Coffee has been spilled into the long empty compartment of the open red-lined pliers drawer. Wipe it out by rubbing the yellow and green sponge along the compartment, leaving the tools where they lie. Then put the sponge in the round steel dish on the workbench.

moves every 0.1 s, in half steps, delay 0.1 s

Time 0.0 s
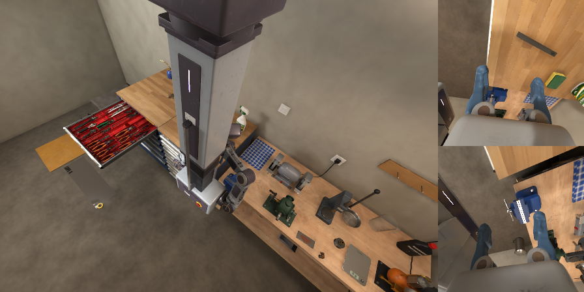C554 R545771416497600502570501571072e567717358 L487778478505600500563497577072e493719419

hold
B503502505
B511509518
B522518535
B531527551
B538533563
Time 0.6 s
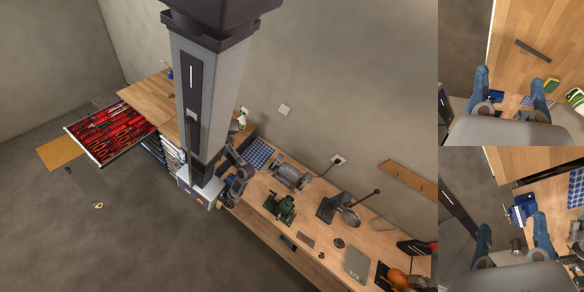C554 R542771426497600502565501576072e567717366 L480778484505600501558497581072e491719424

B541536569
B541536569
B538533564
B532527554
B523519539
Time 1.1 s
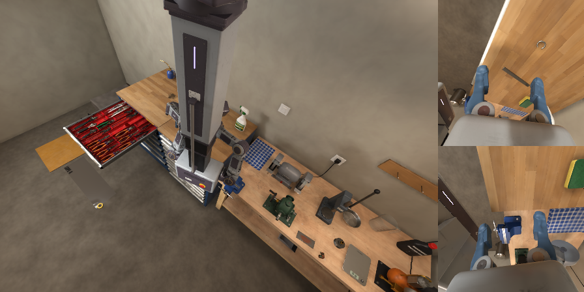C554 R525771460497600501546501589072e563717407 L451778502505600502537496593072e476719445

B512510521
hold
hold
hold
hold
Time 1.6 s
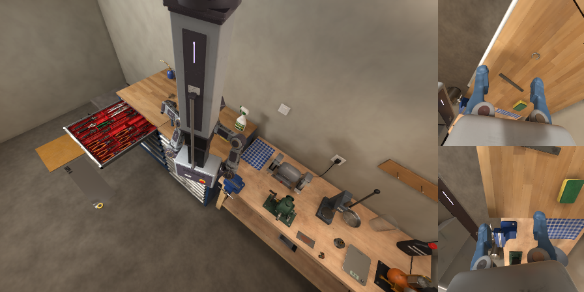C554 R520771466497600501541501591072e560717419 L444778504505600502532497595072e470719451

hold
R515512520502502502500
R533526541503506506500
R556544568506510509500
R569554586508512513500
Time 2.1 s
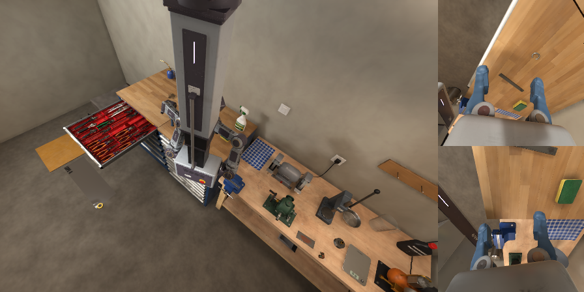C554 R523773470495600502543500591072e562718420 L444778504504600502532497595072e470719451

R577562597508512513500
R581564600510514513500
R584564602510514513500
R584566602510514514500
R584566602510514514500
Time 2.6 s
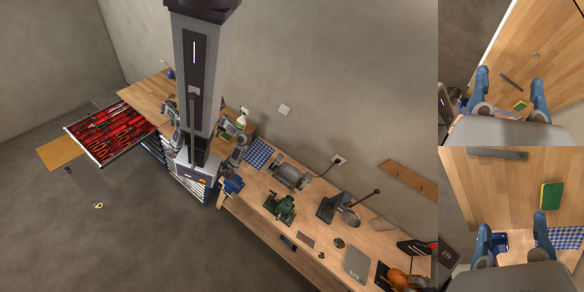C554 R539785490487599508551500586072e572725430 L444778504504600502532497595072e470719451

R581570600510514514500
R577578597512514512500
R572588590512514512500
R558598571512514512500
R543600554510514513500
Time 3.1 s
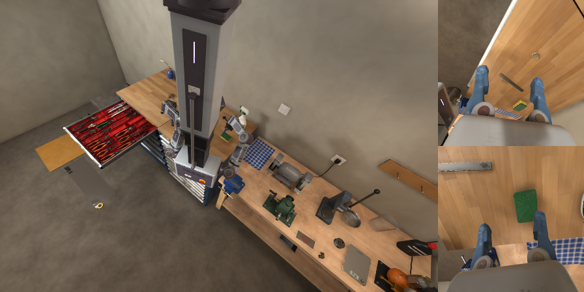C554 R555801509478596516559500581072e579736441 L444778504504600502532497595072e470719451

R526592532508510509500
R513576518507508507500
R505550507
hold
hold
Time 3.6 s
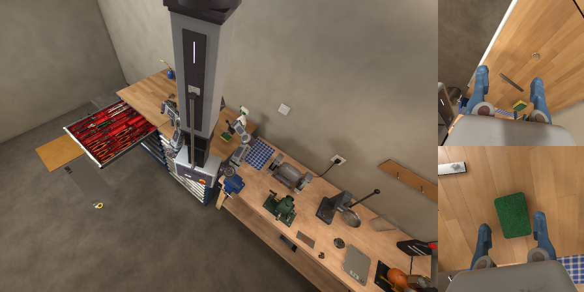C554 R559817515474594521564500577072e586748446 L444778504504600502532497595072e470719451

hold
hold
R497516505
R493532509500502500500
R491548510
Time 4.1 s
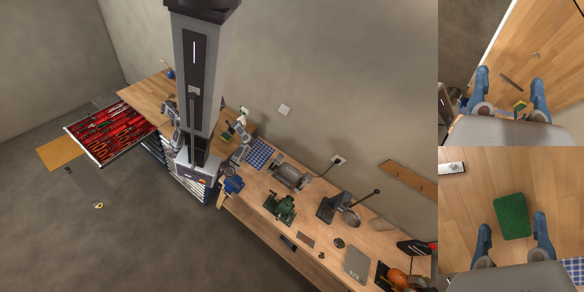C554 R559819515474594522564500577072e586748446 L444778504504600502532497595072e470719451

R495552505
R498548502
R500538500
R500524500
hold
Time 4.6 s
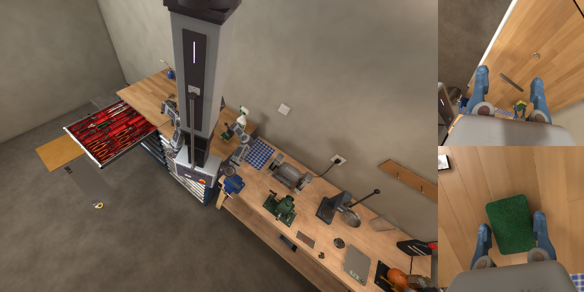C554 R558828516474594522564500577072e586753449 L444778504504600502532497595072e470719451

hold
R500500500500500500460
R500500500500500500460
R500500500500500500460
R500500500500500500460
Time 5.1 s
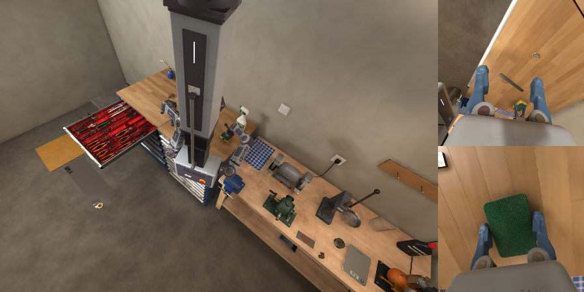C554 R558829516474594522564500577065e586754449 L444778504504600502532497595072e470719451

hold
hold
hold
hold
hold
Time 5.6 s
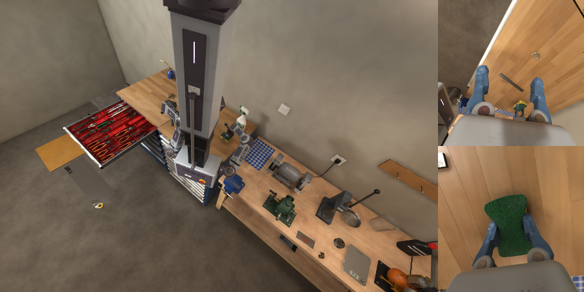C554 R558829516474594522564500577032e586754449 L444778504504600502532497595072e470719451

R500502500500500500493
hold
hold
hold
hold
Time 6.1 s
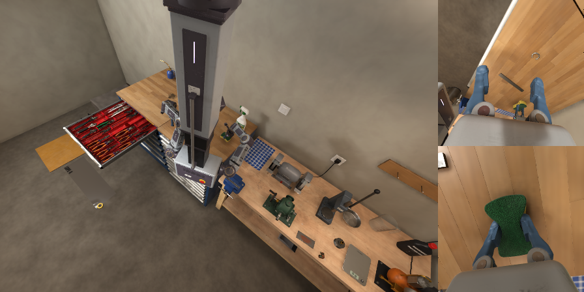C554 R558829516474594522564500577028e586754449 L444778504504600502532497595072e470719451

R500480498498500500508
R503456495
R516428485500506500500
R533416468500514500500
R555432442500526502500
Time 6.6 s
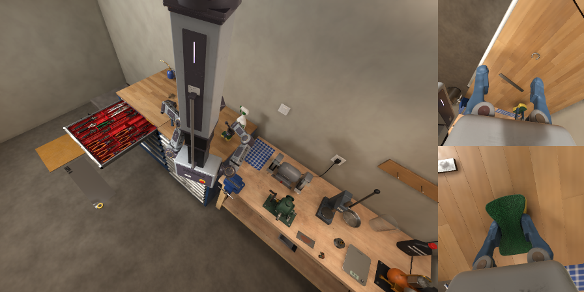C554 R559822515474594523565500576030e587751447 L444778504504600502532497595072e470719451

R578458418500536502500
R592482404500544502500
R597494397500548500500
R598500397500548500500
R600502394500548500500
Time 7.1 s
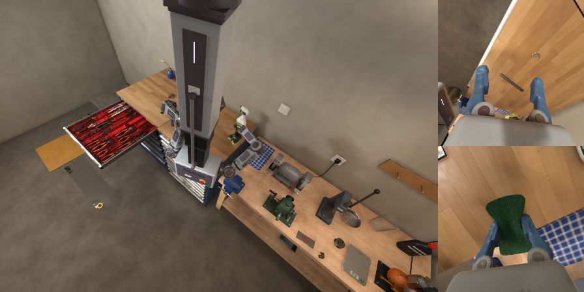C554 R576814498481593530584500555030e601745429 L444778504505600502532497595072e470719451

R600502394500548500500
R600502394500548500500
R598502397500548500500
R595502401500546500500
R583504411500542500500
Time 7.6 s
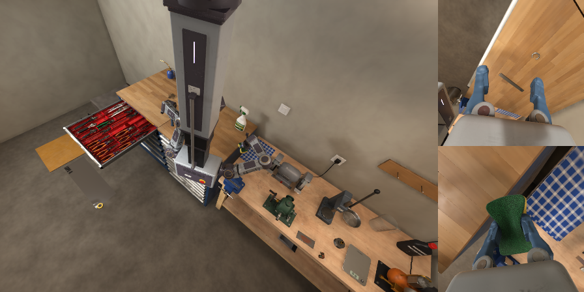C554 R596814476491593536597500524030e614750404 L444778504505600502532497595072e470719451

R567504426500534500500
R543504452498522500500
R522502476498512500500
R509502492
hold
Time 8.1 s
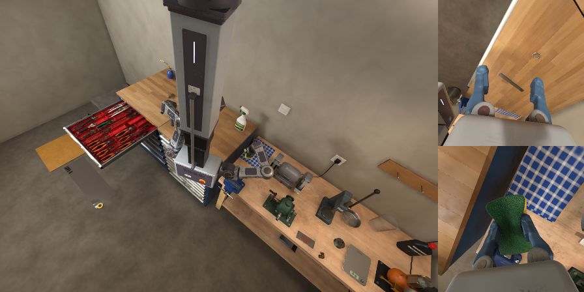C554 R607814465498593537600500505030e617761390 L444778504505600502532497595072e470719451

hold
hold
hold
hold
B500502500
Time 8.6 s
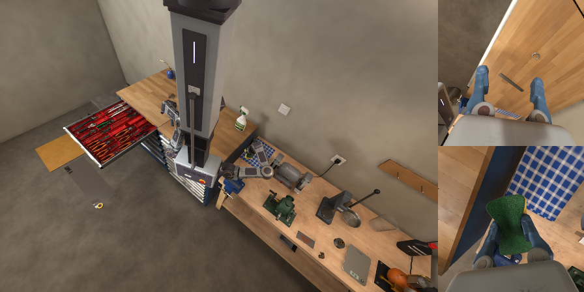C554 R607814464498593537600500505030e618761389 L444778504504600502532497595072e470719451

B499505500
B499509500
B499513500
B500517500
B500521500
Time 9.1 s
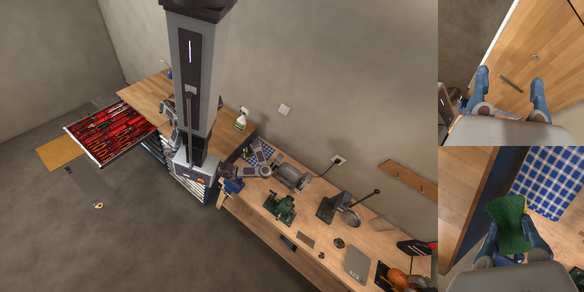C554 R603814465498593537600500505030e614761390 L440778505504600502532497595072e467719452

B499525500
B498528500
B498532500
B499535500
B499539500
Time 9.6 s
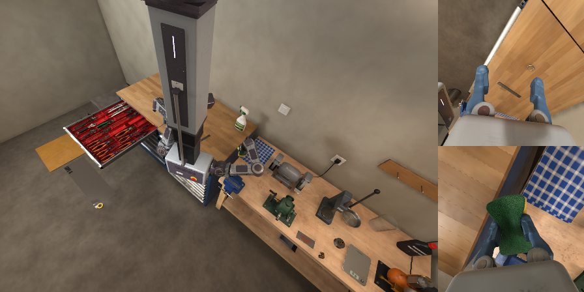C554 R590814469498593537600500505030e602761394 L427778509504600502532497595072e454719456

B499542500
B498546500
B498549500
B498552500
B498555500
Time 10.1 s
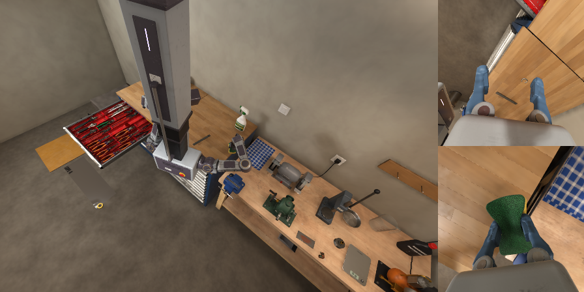C554 R568814476498593537600500505030e581761401 L405778516504600502532497595072e433719462

B497558500
B497560500
B497563500
B498565500
B497567500
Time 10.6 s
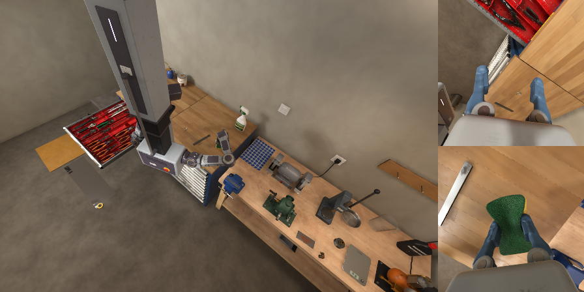C554 R538814485498593537600500505030e552761409 L375778525504600502532497595072e404719471

B497569500
B497572500
B497574500
B497575500
B497576500
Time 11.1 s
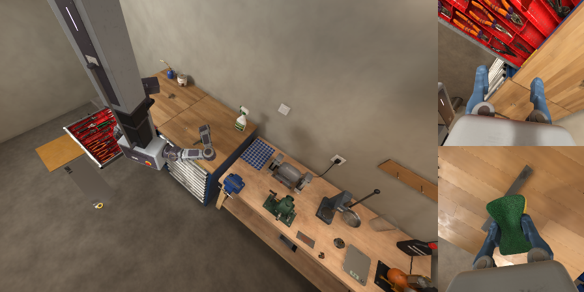C554 R503814496498593537600500505030e517761420 L340778536504600502532497595072e370719482

B497577500
B497578500
B497579500
B497580500
B496581500
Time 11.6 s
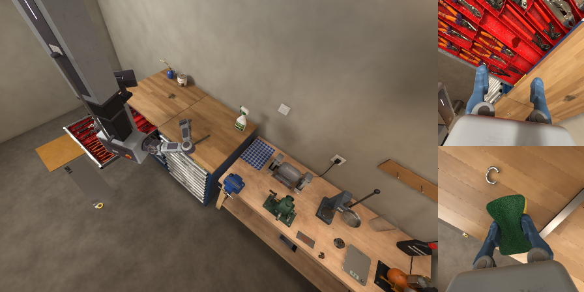C554 R465814508498593537600500505030e479761432 L302778548504600502532497595072e332719493

B496581500
B497581500
B497581500
B497580500
B496580500
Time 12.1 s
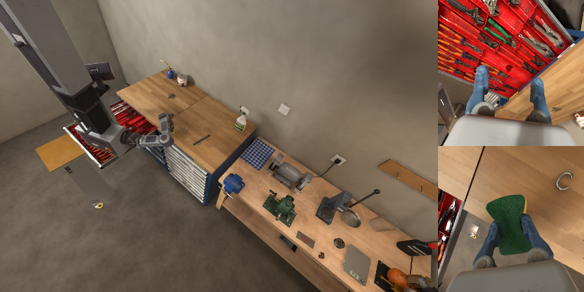C554 R425814520498593537600500505030e439761444 L262778560504600502532497595072e292719506

B497579500
B497578500
B497577500
B497576500
B497575500
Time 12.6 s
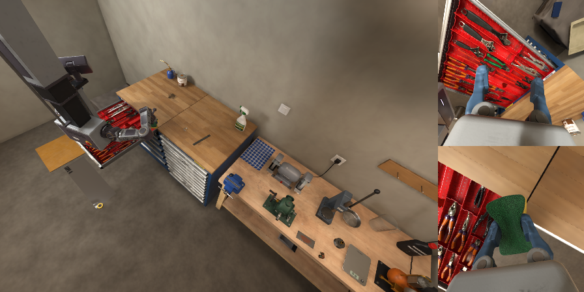C554 R386814532498593537600500505030e400761456 L223778572504600502532497595072e253719518

B497573500
B497572500
B497570500
B497567500
B497565500
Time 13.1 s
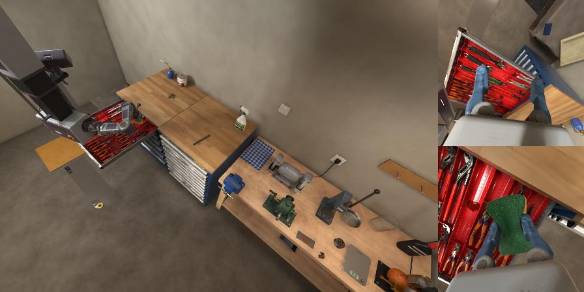C554 R350814543498593537600500505030e364761467 L187778583504600502532497595072e217719529

B497563500
B498560500
B498557500
B498554500
B497552500
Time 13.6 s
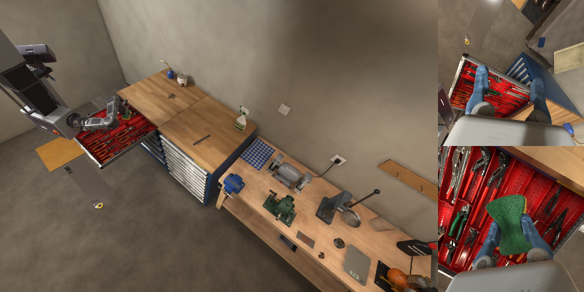C554 R321814552498593537600500505030e334761476 L158778592504600502532497595072e186719538

B498549500
B498546500
B498542500
B498538500
B499535500
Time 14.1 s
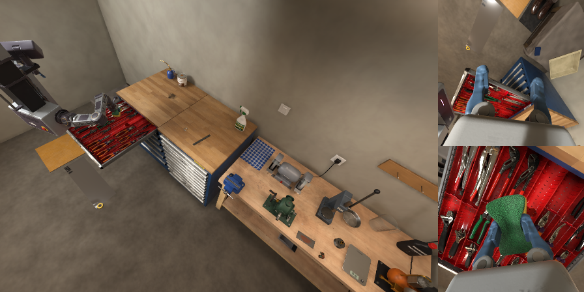C554 R298814559498593537600500505030e310761483 L135778599504600502532497595072e162719545

B499532500
B499528500
B499524500
B499520500
B499517500
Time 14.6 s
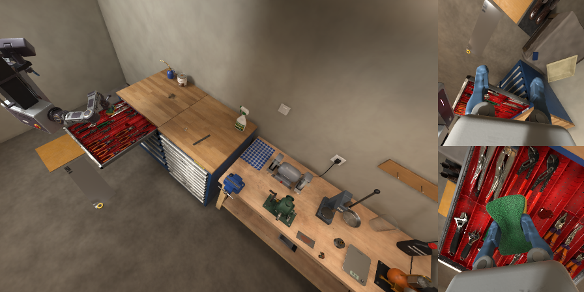C554 R284814563498593537600500505030e295761488 L121778603504600502532497595072e147719550

B499513500
B500509500
hold
hold
hold
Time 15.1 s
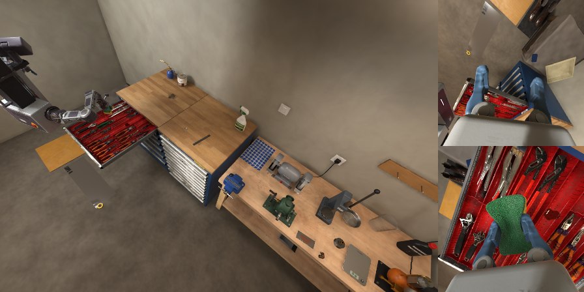C554 R279814565498593537600500505030e289761490 L116778605504600502532497595072e142719551

hold
hold
R521508503500508500500
R542518507500518500500
R571530511498532500500
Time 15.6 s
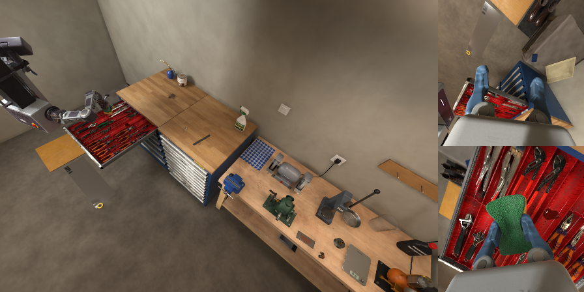C554 R280815565498593537600501503030e289761490 L116778604504600502532497595072e142719551

R587536514498540500500
R600540516498546498500
R604542517498548498500
R606544517498548498500
R606544517500548498500
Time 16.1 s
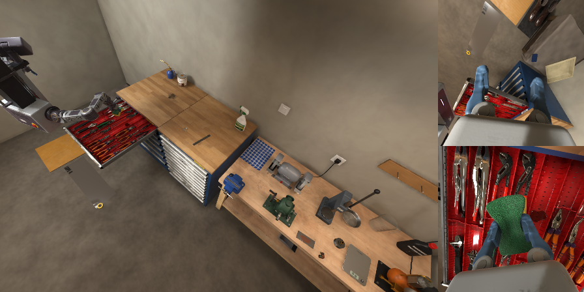C554 R299823568508594534597501474030e290761493 L116778604504600502532497595072e142719551

R606544517500548498500
R604548517500548498500
R600564518498544498500
R590580520500540498500
R570590519500528498500
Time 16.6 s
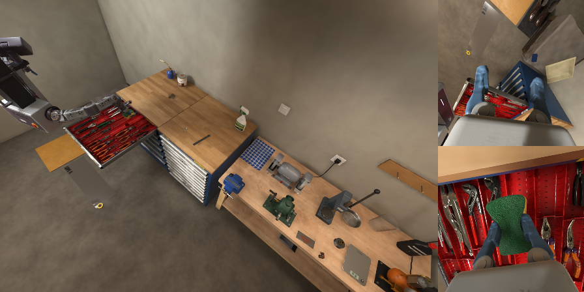C554 R320834571518594528583501444030e289761504 L116778604504600502532497595072e142719551

R545592517502518498500
R524584510
R509572507
R503556504
R498542502
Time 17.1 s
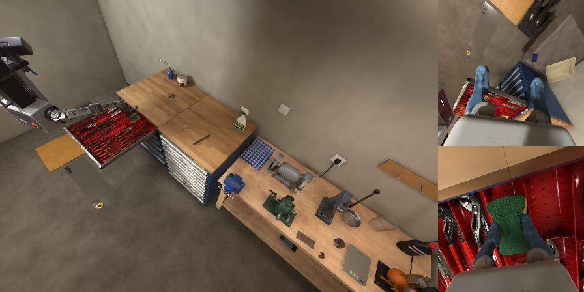C554 R328851574522594526577500436030e289768515 L116778604504600502532497595072e142719551

R498526500
hold
hold
R500506498498500500500
hold
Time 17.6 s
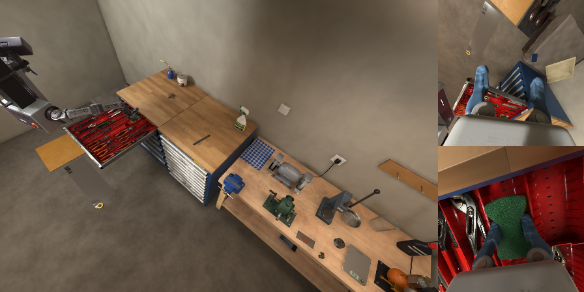C554 R328854574522594527577500436030e289771516 L116778604504600502532497595072e142719551

hold
hold
R490504491
R480504479
R465504461
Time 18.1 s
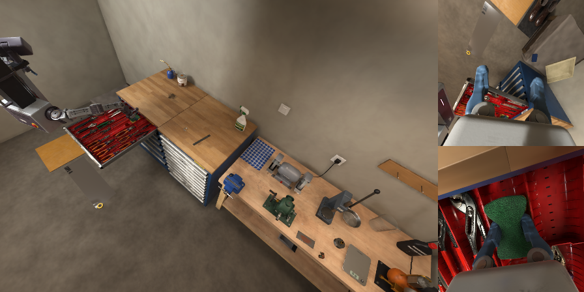C554 R327854574522594526577500436030e289771516 L116778605504600502532497595072e142719551

R450504441498498500500
R440504429
R437506423
R435506424
R435506424
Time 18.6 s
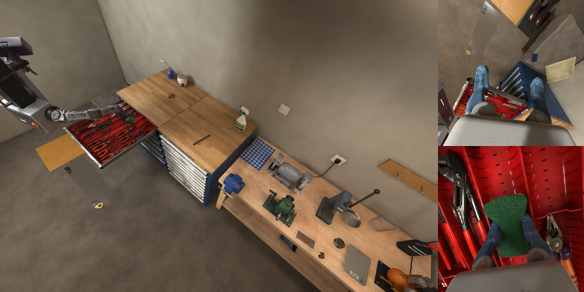C554 R318854562523594527577499436030e292770502 L116778605505600502532497595072e142719551

R434506422
R434506422
R435506424
R435506424500500500500
R435506424504500499500
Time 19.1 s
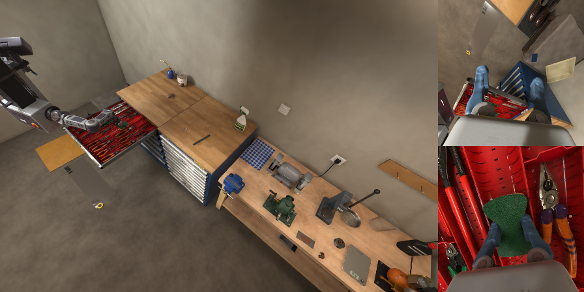C554 R305854547522594527577500436030e290781481 L116778605505600502532497595072e142719551

R435506424506500497500
R439508423505498495500
R441508427505500493500
R448510433505500495500
R454510445503500495500
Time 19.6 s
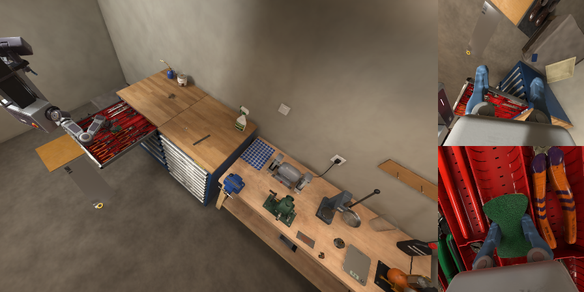C554 R293855532525592531577500436030e278800462 L116778605505600502532497595072e142719551

R467508461
R480508477
R488508486
hold
R498506500
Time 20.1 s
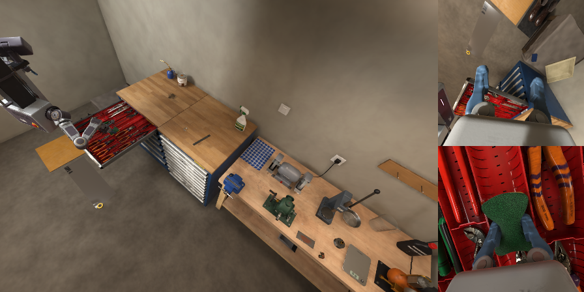C554 R289855527528590533577500436030e269804454 L116778605505600502532496595072e142719551

R510506514497500505500
R526506534495500505500
R544504556493500507500
R556502572491500508500
R566500582491500508500
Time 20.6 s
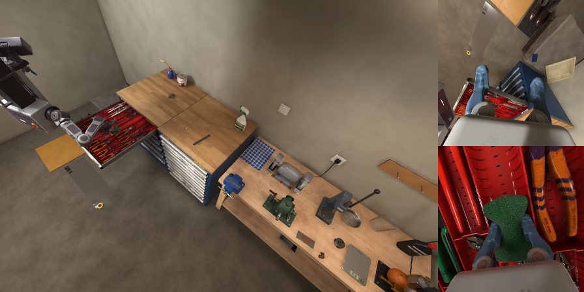C554 R293856532524592530577500436030e276801460 L116778604504600502532497595072e142719551

R569500584493500505500
R568500582
R568500582
R568500582
R563502577
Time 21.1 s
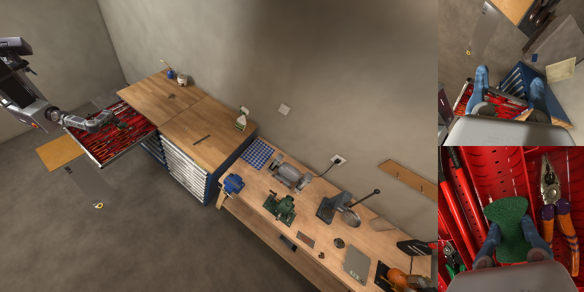C554 R306856548521594526577500436030e290782480 L116778604504600502532497595072e142719551

R554502568
R537502551
R521502531
hold
hold
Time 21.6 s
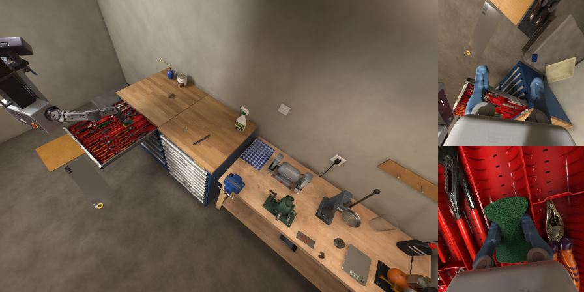C554 R315856559521594526577500436030e292769498 L116778604504600502532497595072e142719551

hold
hold
hold
hold
hold
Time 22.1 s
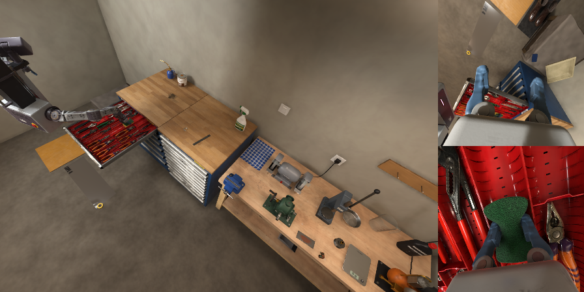C554 R315855559522594526577500436030e292769499 L116778604504600502532497595072e142719551

hold
hold
hold
hold
hold
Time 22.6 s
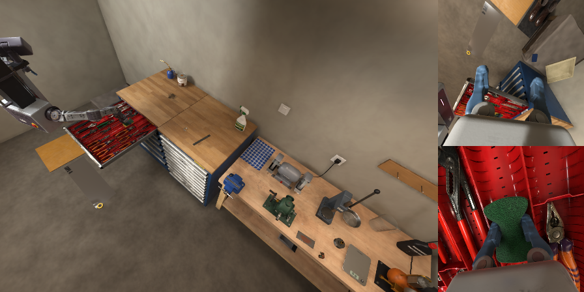C554 R315855559522594526577500436030e292769499 L116778604504600502532497595072e142719551

hold
hold
hold
hold
hold
